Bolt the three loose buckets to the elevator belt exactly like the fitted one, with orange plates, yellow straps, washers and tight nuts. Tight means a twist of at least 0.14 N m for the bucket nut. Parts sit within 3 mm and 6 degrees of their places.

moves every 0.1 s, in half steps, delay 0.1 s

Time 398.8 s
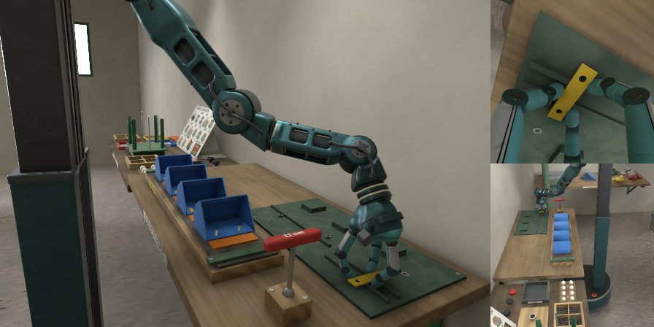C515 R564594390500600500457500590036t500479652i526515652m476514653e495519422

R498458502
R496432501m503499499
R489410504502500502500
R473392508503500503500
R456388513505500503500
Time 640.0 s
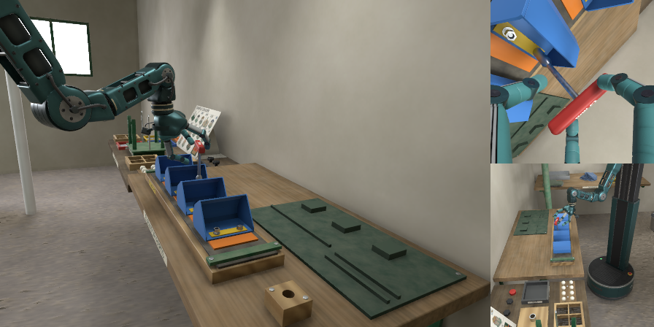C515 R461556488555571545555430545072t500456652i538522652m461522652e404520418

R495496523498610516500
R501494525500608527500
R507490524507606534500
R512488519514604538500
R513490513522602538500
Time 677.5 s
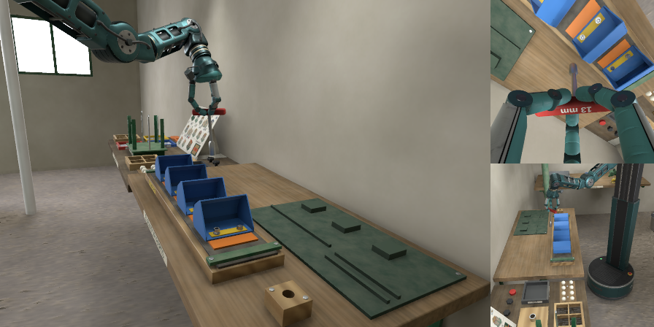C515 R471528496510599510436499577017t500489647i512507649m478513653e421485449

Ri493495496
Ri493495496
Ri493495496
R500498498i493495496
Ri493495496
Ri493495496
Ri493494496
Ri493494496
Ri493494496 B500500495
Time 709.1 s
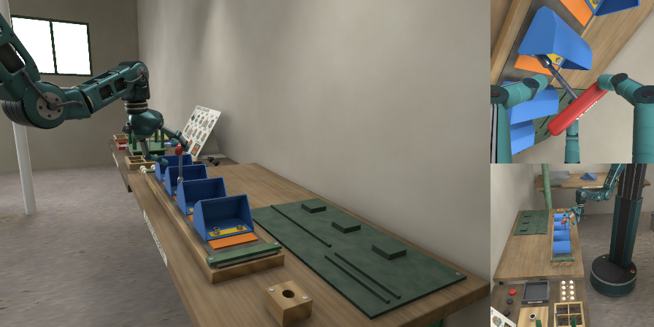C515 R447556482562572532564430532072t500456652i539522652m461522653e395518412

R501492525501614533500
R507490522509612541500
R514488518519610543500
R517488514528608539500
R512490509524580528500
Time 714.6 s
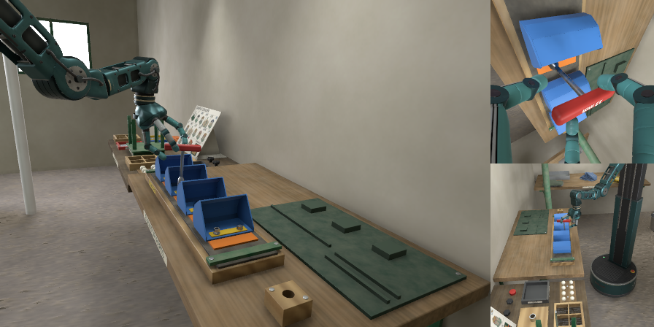C515 R446555485562578499578438496072t500456652i539522652m461522653e398509424

R514478474503392488500
R517476481501392494500
R519482488500392498500
R520488492498390500500
R524492495496390499500
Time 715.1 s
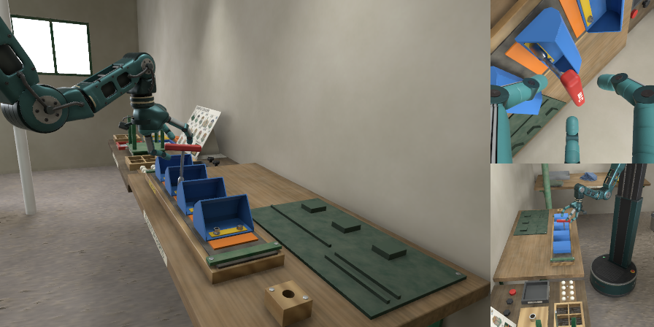C515 R449550480538571559539429559072t500456652i539522652m461522653e399520405

R525496498492392500500
R526496504484390498500
R524492510476386490500
R519490515468388480500
R514498518466390470500
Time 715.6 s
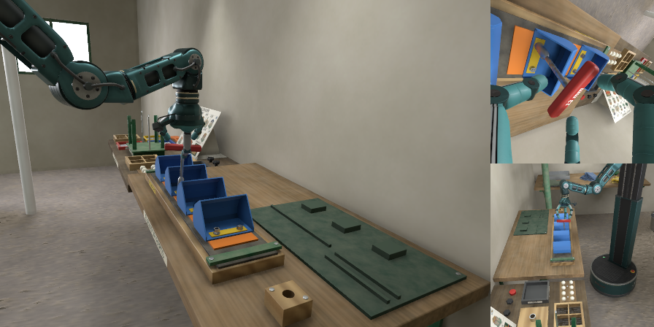C515 R454549480473578556465438570072t500456652i539522652m461522653e418506414

R507520522472390463500
R504532519478404462500
R500524510489446475500
R499510504498484491500
R500502500500498498500
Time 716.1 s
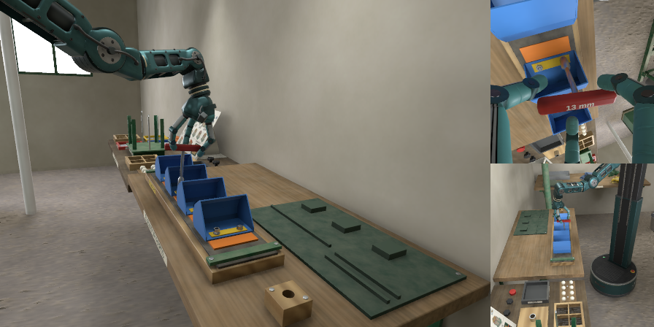C515 R457553483470595507408469523072t500456652i539522652m461522653e419491430

hold
R498502498503514505500
R494508488510554521500
R490512481519588535500
R487512476526602537500
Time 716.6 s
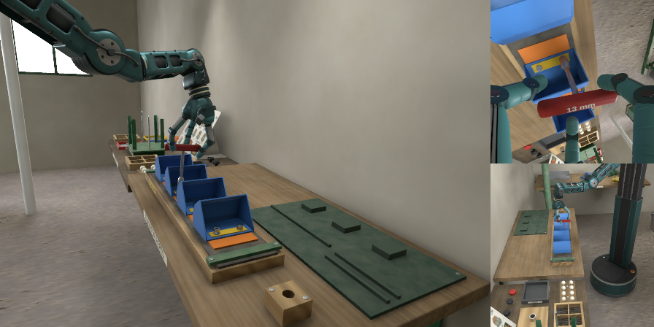C515 R456554482466593515415463537072t500456652i539522652m461522653e420493428

R484508480530606529500
R479508485530608519500
R473506492528610511500
R471504500519610504500
R472502504510608502500
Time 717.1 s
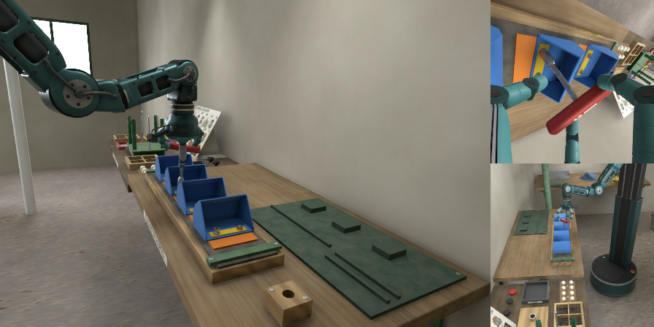C515 R452556479490574567488433573072t500456652i539522652m461522653e410515407

R477500509504608501500
R483500512500606500500m501500499
R486500517500608500500
R487500520500608502500
R489498522498612510500
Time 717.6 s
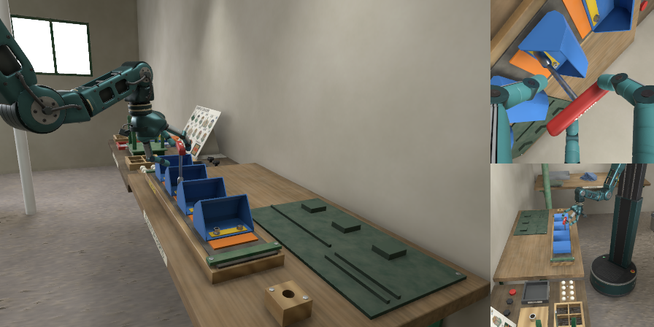C515 R448556481553571546553430547072t500456652i539522652m462522652e395520407

R494494525496614519500
R500492527499612531500m500500501
R507490524506608536500
R512490517515606540500
R513488513524606540500
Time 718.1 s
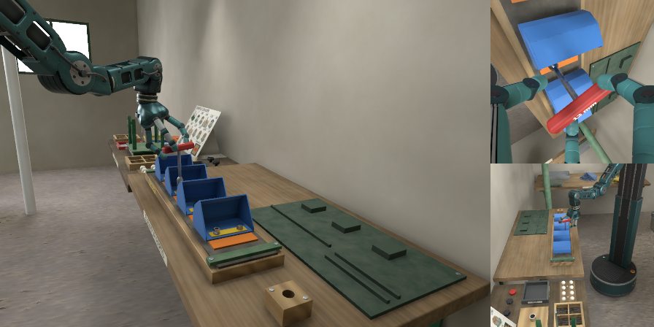C515 R447555487552583483579445473072t500456652i539522652m461523653e403501431

R516490510533604534500
R521490507539604527500
R522492501539606517500m501499499
R518494500537602510500
R504500499514538503500
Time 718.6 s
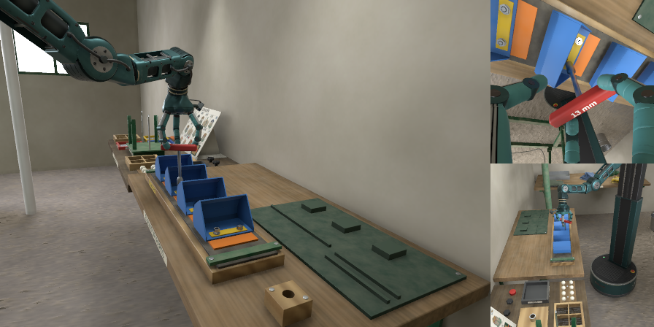C515 R451552489503599487515487402073t500456652i539522652m460523653e413501425

R485506501484454496500m503498499
R477508501466408488500
R478510499463398483500m501499500
R479508491465398476500
R481504483468400468500
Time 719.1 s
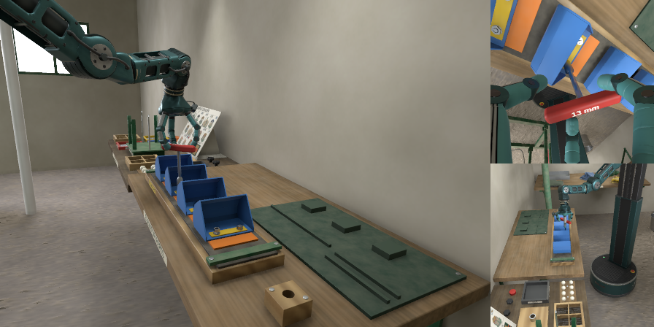C515 R448554489517596476553471420072t500456652i539522652m462522652e413493432

R485496478475400464500m499500500
R489488475484398462500
R496486474494396464500
R502486474498394471500
R508488475503392480500
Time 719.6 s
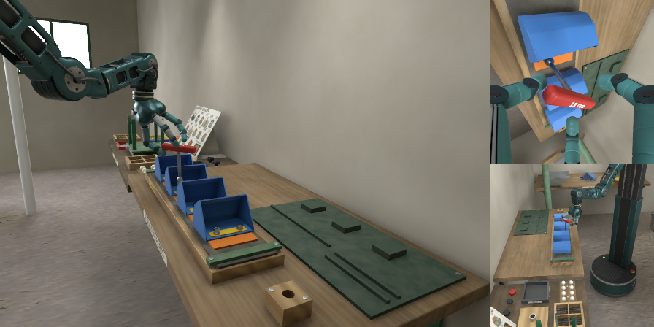C515 R446552484563578501578437498072t500456652i539522652m462522652e398509424

R514492476502392490500
R517496479501392496500
R520500486500392498500
R523502491500390500500
R524500495498390500500
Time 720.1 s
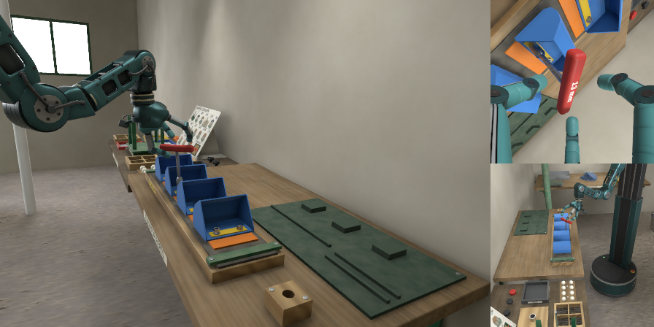C515 R449550480532571563532430563072t500456652i539522652m462522652e402519405

R525496499492390498500
R526496504482390498500
R519492508466400488500
R507486514449414474500t500501500i499500500m501500500
R489484520435444461500t500505500i496498500m504498500
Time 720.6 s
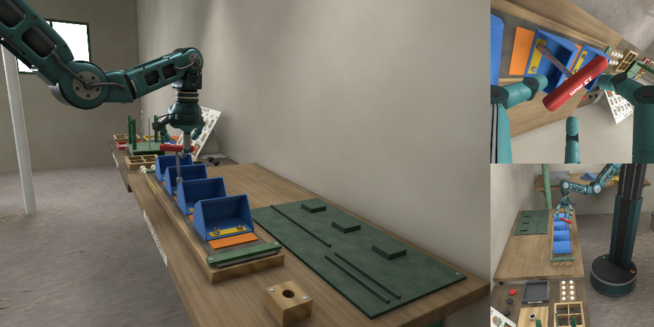C515 R454549480475580555466440572072t500456652i539522652m462522652e417507415

R474484523430478449500
R469484520438496447500t500505500i496498500m504498500
R479488510464500467500t500504499i495497499m505497499
Rt500501500i499500500m500500501
R505502497500500498500t500504499i495497499m505497499
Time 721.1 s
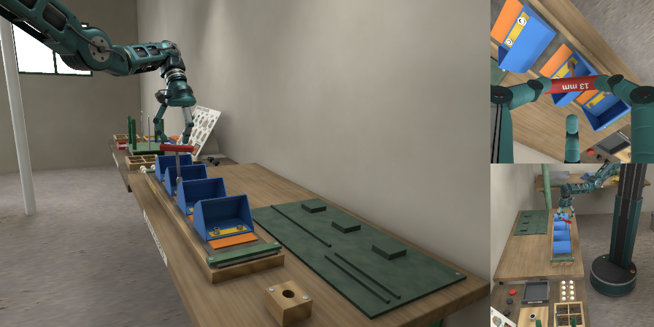C515 R450546483500600500436500577061t500462652i534520652m466520652e409490437

Rt500499501i500500501m500500501
hold
R494502501500498500500
R490506498500494500500
R489512493500490500500t500505500i496498500m504498500
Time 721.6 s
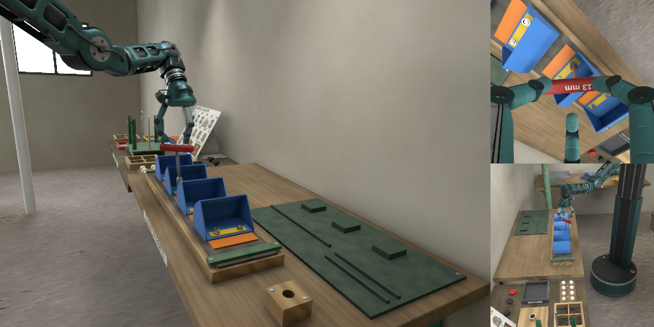C515 R451546482501600500436500577059t500462653i533519653m467519653e409490437

R492520490500490500500t500510500i491495500m509495500
R496528491500494502500t500513500i489494500m511494500
R497530495t500513500i489494500m511494500
R497524497t500513500i489493500m511493500
R496512499t500512500i489493500m511494500
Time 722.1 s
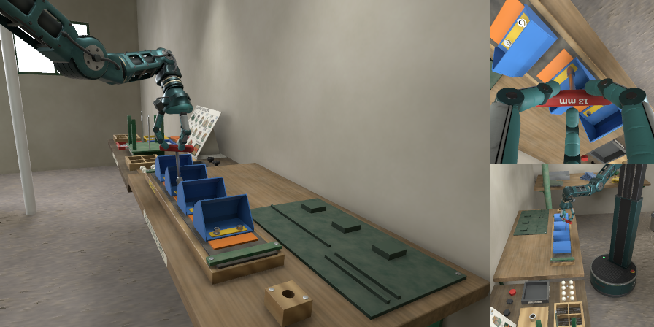C515 R449552480500600500431500572035t500475653i523513653m477513653e407495434

Rt500502498i497498497m504498497
Rt500504496i494497495m511494493
R502502500500502500500t500508494i489494492m517490489
R503500503500512500500t500509495m518490490
R503498507500524500500
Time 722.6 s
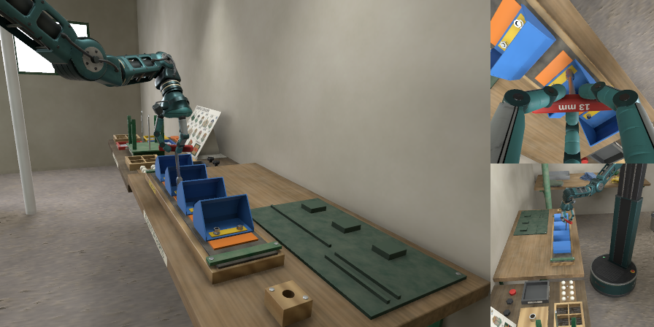C515 R449554480500600500432500573022t500482651i515509651m480511652e407495434

R504498509502536498500i490495495m516490491
R506498510502540498500i490496495
R505498507502532498500t500504499i491496496
R503498505502522498500t500501500i492497497
Rt500499501i492498497
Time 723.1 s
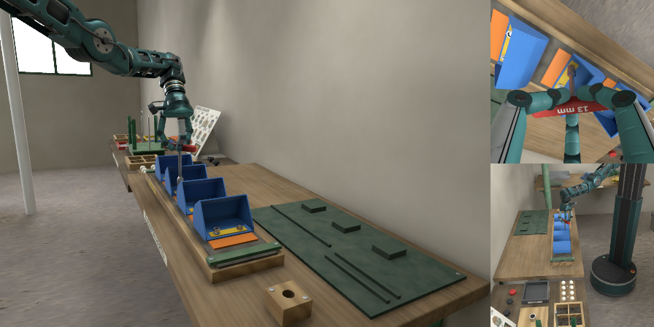C515 R450554482501600502456499590018t500488648i513507649m478513653e411484440

R500498502500504500500i492499497
Rt500502498i491495495m519489491
hold
R502498500500498500500
R502498500500492500500t500501500
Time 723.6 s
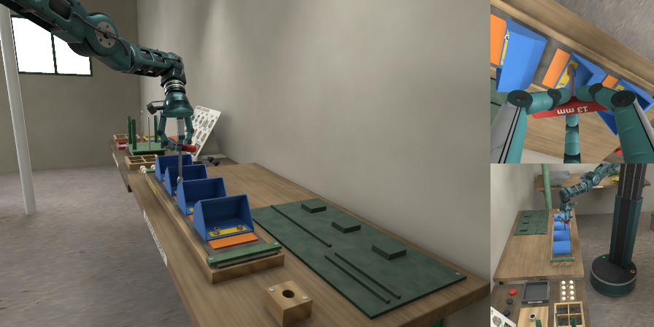C515 R450554483501600502458499591018t500489647i513507649m477513653e412482440

R500496500498484500500
R500492500498478502500
R502482500498478502500
R505466503500486498500
R508448508503492495500
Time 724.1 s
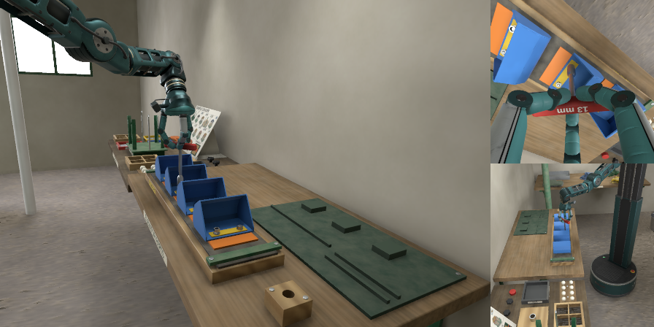C515 R450551483500600500444500583017t500489648i512507649m478513653e410487439

R520430521508490492500
R528424531513486489500
R530426531513486487500
R525438524510488490500
R513456515506492493500
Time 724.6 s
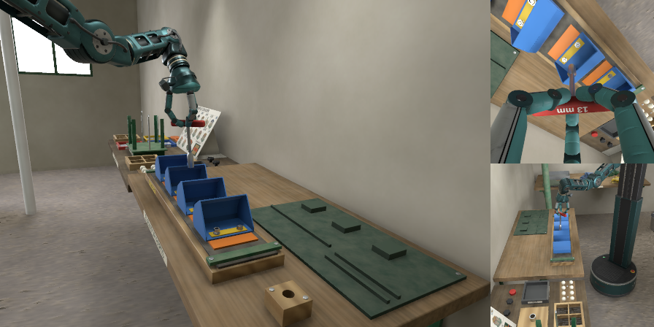C515 R456534489508599509436498577017t500489648i512507649m478513653e410486439

R505472505
hold
R500496500502500500500
R500500500
hold
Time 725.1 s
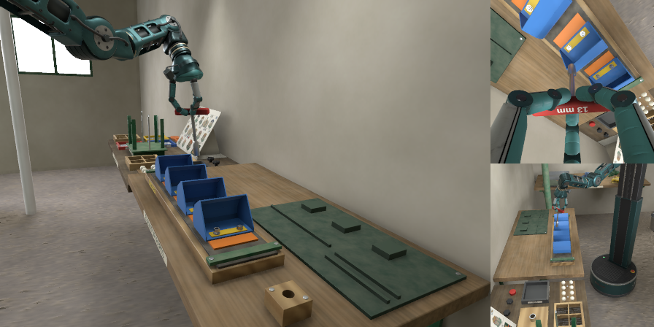C515 R458528491510599512433498574017t500489648i512507649m478513653e411484440

hold
hold
B494500497
Rm519489490 B481500491
B470500486
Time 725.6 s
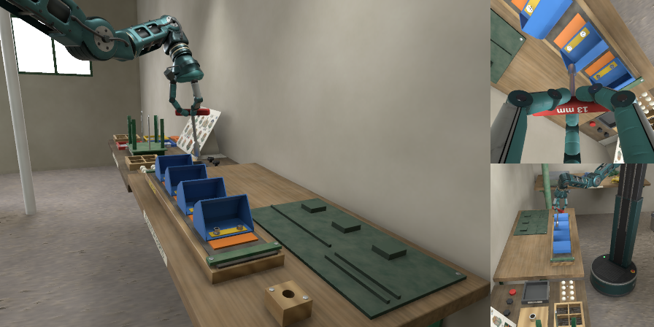C515 R459528489510599512434498575017t500489648i512507649m478513653e411484439

B469500487
B480500492
hold
hold
Ri492496495
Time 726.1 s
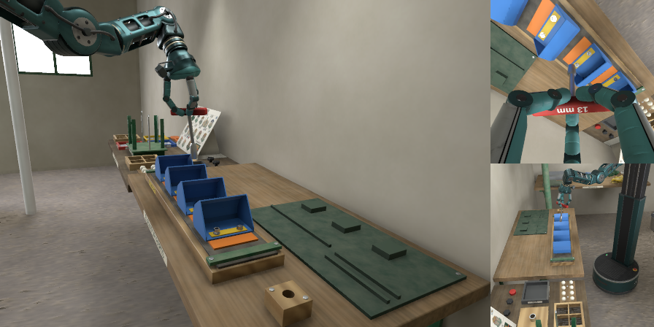C515 R459527474511599513436497577017t500489648i512507649m478513653e410485426

hold
hold
Ri492496496
Ri492496496
Ri492496496
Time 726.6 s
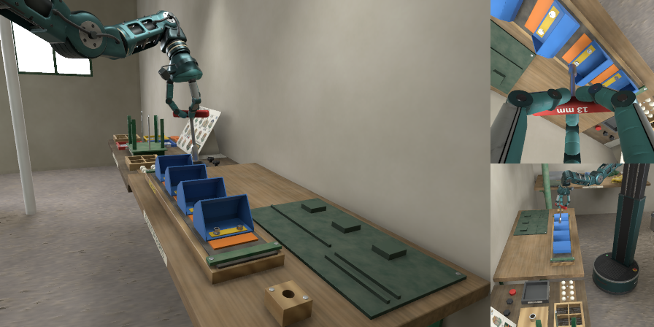C515 R460527475511599512436498577017t500489648i512507649m478513653e410484427

Ri492496496
Ri492496496
R503496497500496500500i492496496
R506490485500488500500i492496496
R513480472498474502500i492496496
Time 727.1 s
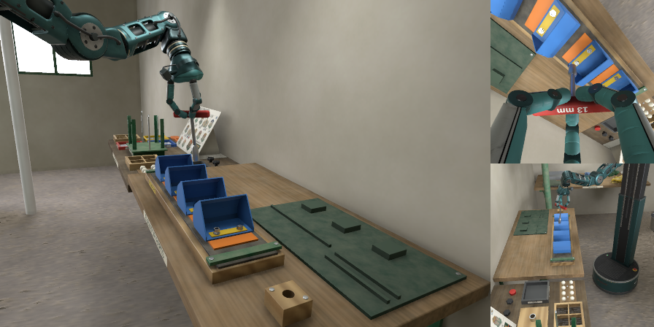C515 R460527476510599512434498575017t500489648i512507649m478513653e410485426

R521468464495456503500i492496496
R533456454495438503500i492496496
R542452440493424503500i492496496
R544464434491418502500i492496496
R541488436491420502500i492496496
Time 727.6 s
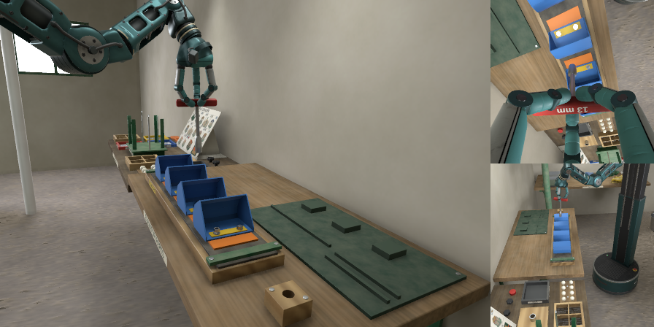C515 R469517462501600510403499525017t500489648i512507649m478513653e416493416

R530534447493436503500i492496496
R520584466495458503500i492496496
R510606484498478502500i492496496
R503602495500490500500i492496496
R500578498500496500500i492496496
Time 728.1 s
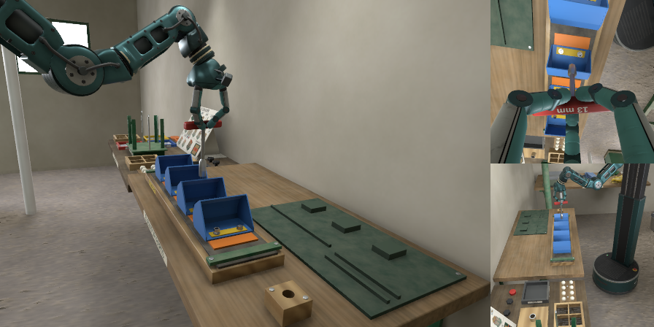C515 R474534453496600505401497489017t500489648i512507649m478513653e417502406

R498548498i492496496m520489490
R498524498i492496496
Ri492496496
Ri492496496
Ri492496496
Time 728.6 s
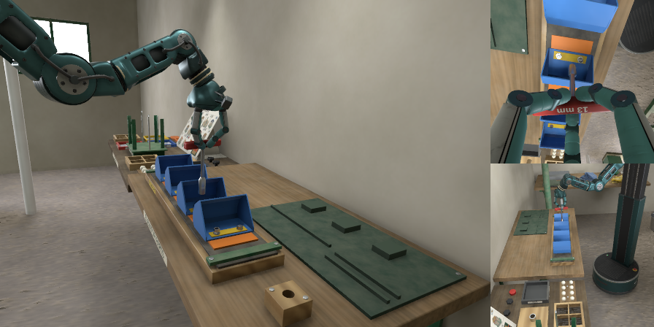C515 R474544453496600505401497488017t500489648i512507649m478513653e414506403

Ri492496496
R497502495i492496496
R492506488i492497496
R486514480i492497496
R483522476i492497496
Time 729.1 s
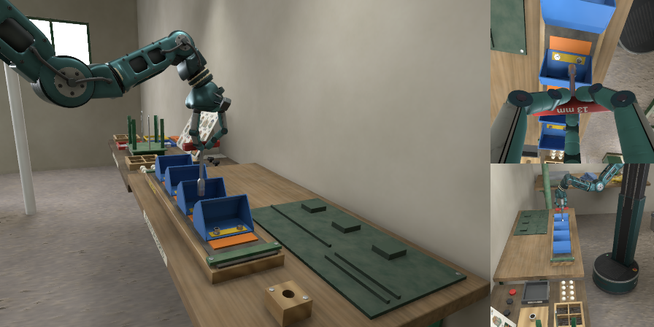C515 R473545451496600505401497488017t500489648i512507649m478513653e414507402

R486524478i492497496
R492518488i492497496
R497514497i492497496
R500512500i492497496
R500510500i492497496
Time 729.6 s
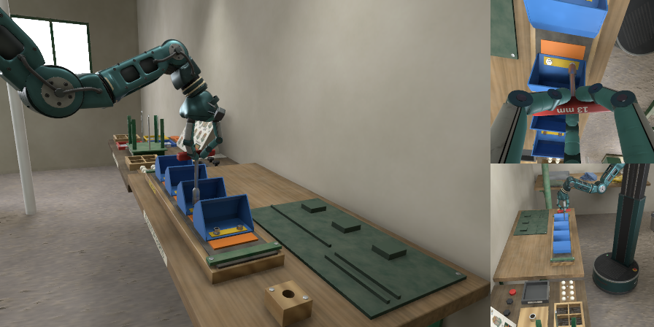C515 R471551448496600505401497488017t500489648i512507649m478513653e410512398

R500506500i492497496m520489490
R500504500i492497496m520489490
Ri492497496m520489490
Ri493497496
Ri493497496
Ri493497496
R500500500t500508496i483491490m529484482
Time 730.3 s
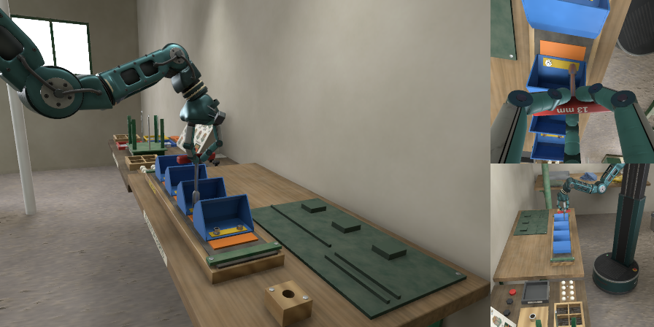C515 R471552448496600505401497488017t500489648i512507649m478513653e410512398

R498506500t500513492i477488484m535480476
R498508500t500506496i489494493m518490491
Rt500498501i503502501m501500500
Rt500496501i504502501m499500500
Rt500496501i505503501m499500500
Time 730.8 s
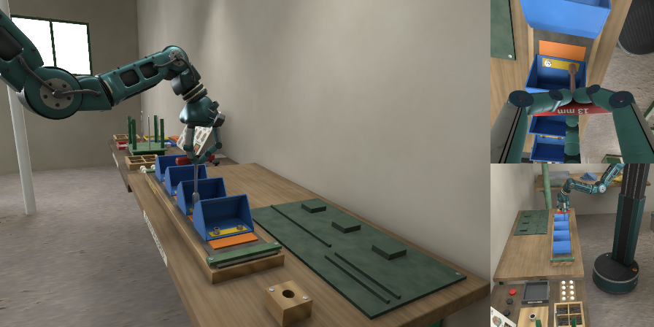C515 R470554448496600505401497488016t500490647i510506648m476514653e410512398

Rt500496501i504502501m499500500
Rt500496501i504502501m498501500
Rt500486503i510506502m494504499
R500500500t500484503i512507503
Rt500486502i511506502m497502499
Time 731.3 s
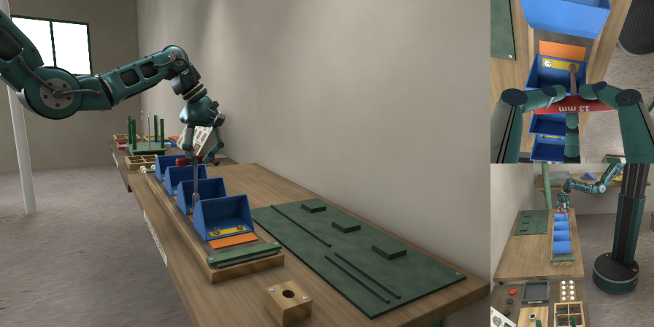C515 R471553448496600505401497488039t500475651i521512651m471517653e410512398

Rt500492502m500500499
Ri504502501m501499500
Rt500498501i503502501
R502500500498516502500t500493500i507504500m495503500
R505498503496540507500t500489500i510506500m491505500
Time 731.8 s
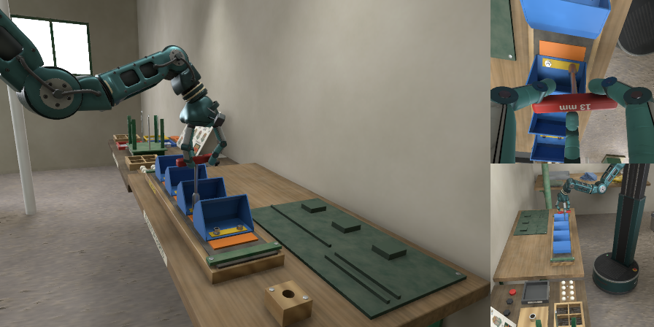C515 R471554448496600505401497490050t500467653i529517652m471517652e410512398

R509498504499560524500
R518502502503570542500
R519506496509576551500t500498500
R507508485521588550500
R492510480531600544500
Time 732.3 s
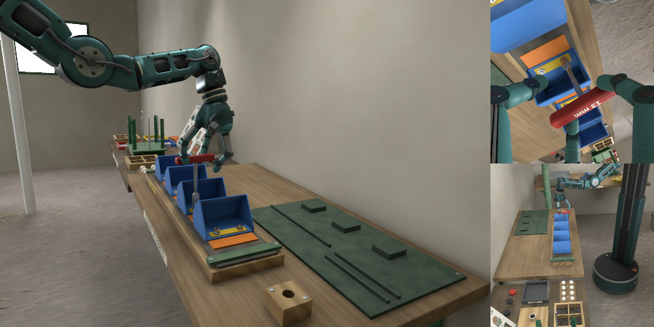C515 R473554448470594518419465547071t500456652i538522652m462522652e423498404

R482510480538606533500
R476508486540608523500
R471510493538612513500
R471508500532614505500
R474504506519610498500
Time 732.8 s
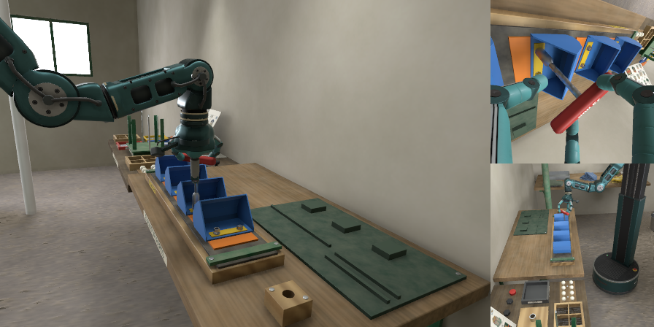C515 R468556446499571570499430571071t500456652i538522652m462522652e416514387

R477502511509608498500
R480500514504606499500
R484500515502606500500
R490500518500606502500
R493500523499608504500
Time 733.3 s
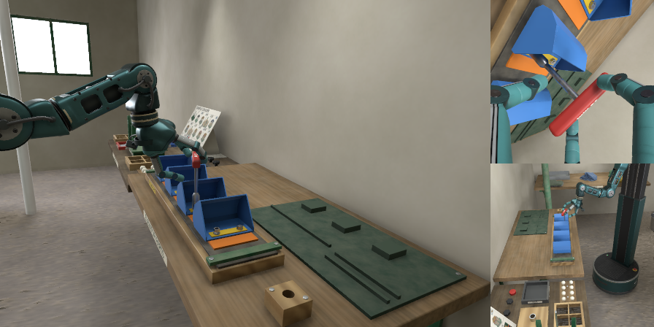C515 R464556449566567535559425531071t500456652i538522652m462522652e395523387

R496498526500610510500
R501496525501612521500
R505492524507612532500
R509488523516612538500
R515488516526610539500
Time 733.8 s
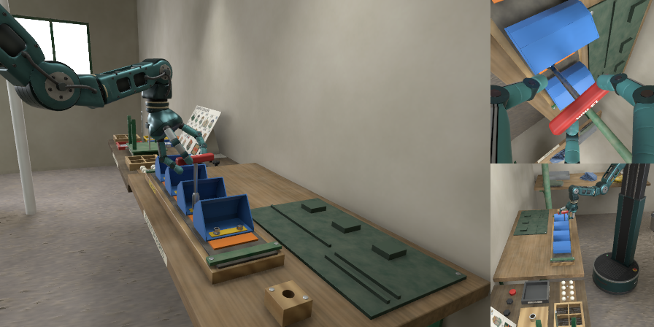C515 R464555454556579474570438465071t500456652i538522652m462522652e404510407

R520488511537608537500
R513492505528568523500
R495500495497488497500
R480510487474426478500
R478512487468404468500
